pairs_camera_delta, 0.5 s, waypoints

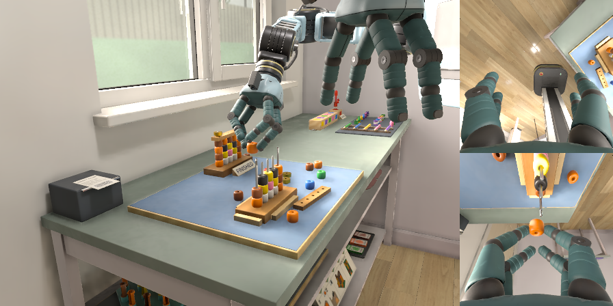R 38 -27 695, -28 93 -23, 84 12 -54, 19, tips 19 -17 131, 19 18 131, -19 11 129, -19 -9 128. L 155 -59 385, 4 96 26, -23 -24 94, 112, tips 19 66 131, 19 -66 131, -19 -66 131, -19 66 131. Base. Camera 337, -4 -97 -26

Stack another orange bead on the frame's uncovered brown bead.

R: position x=+7 y=+2 z=-5 rotation rx=-0.1 ry=-1.2 rz=-0.7 grip=-15 thumb thumb_x=+0 thumb_y=+6 thumb_z=-2 index index_x=+0 index_y=-10 index_z=-3 middle middle_x=+0 middle_y=+0 middle_z=+0 ring ring_x=+0 ring_y=+1 ring_z=+1 | L: position x=+0 y=+0 z=+0 rotation rx=+0.0 ry=+0.0 rz=+0.1 | base forward=+0 left=+0 turn_left=+0.0
